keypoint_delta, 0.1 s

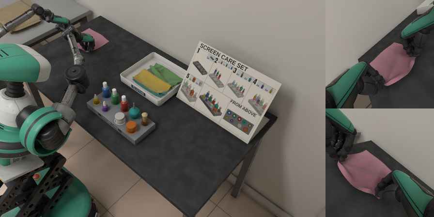R -436 1107 1439, -6 99 10, 54 -5 84, 0, tips 15 43 125, 22 53 126, 4 51 125, -12 47 122, -28 49 109. L -557 1086 1538, 10 99 -6, -83 5 -56, 0, tips 14 -41 125, 23 -51 126, 3 -50 125, -13 -47 122, -27 -49 109. Base. Camera 1124, 1 75 66, 100 -1 0

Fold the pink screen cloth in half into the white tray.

R499501499492500488508499511t500489498i499506499m500508500r500512500l500513500 L500500500496500498504500503t502487496i498508497m501504498r500499500l500499500 B500500500
